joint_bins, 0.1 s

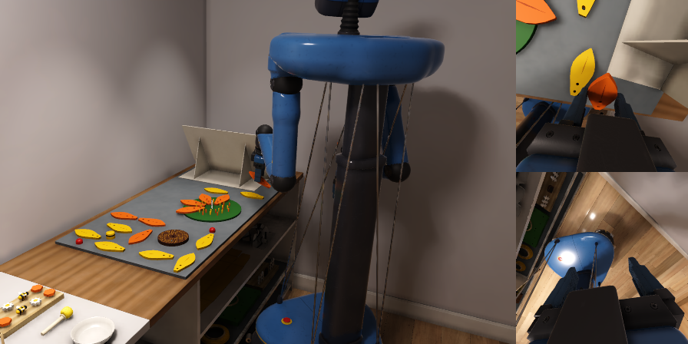R joints 0 -32 128 0 -96 0, 240 -215 768, 0 0 -100, 0 -100 0, 94. L joints -11 -10 127 -1 -104 62, 399 158 852, 23 -3 -97, 76 -63 19, 51. Torso joints 657. Base. Camera -1365 993 1527, 86 -40 -32, -41 -91 4

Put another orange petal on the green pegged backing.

128 128 128 128 128 128 255 130 125 131 123 125 94 111 128 128 128 128
